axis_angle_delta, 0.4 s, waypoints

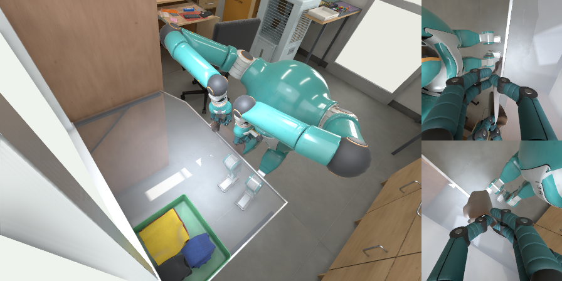R 289 -126 934, -31 1 -95, -63 74 22, 0, tips 0 -6 146, 12 6 147, -12 4 147. L 298 7 942, -33 3 -94, 94 -7 -33, 0, tips 0 5 142, 12 -8 145, -12 -7 145. Base. Camera 814 228 1574, -50 -38 -78, -71 69 12

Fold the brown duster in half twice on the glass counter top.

right position: 0.8 0.0 -0.2; rotation: 0.01 -0.97 -0.24 2.1; thumb: 0.0 2.4 -1.5; index: 0.0 -2.1 -1.1; middle: 0.0 -2.0 -1.1
left position: 0.8 0.0 -0.2; rotation: 0.90 0.32 -0.30 0.1; thumb: 0.0 -1.4 -0.7; index: 0.0 1.5 -0.7; middle: 0.0 1.3 -0.6
base: 0.0 0.0 0.0
